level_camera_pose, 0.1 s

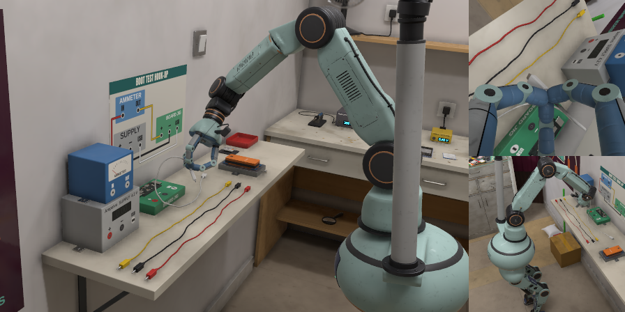R -83 499 1311, -32 76 -57, -94 -34 7, 1, tips 0 -7 131, 8 4 132, -9 4 132. Base. Camera 644, 2 33 95, 100 -7 0
R479625578468576443406466507001t500500500i500500500m500500500 B500500500

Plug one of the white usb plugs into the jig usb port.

R479625584467575443410457495000t500502499i494498496m506498496
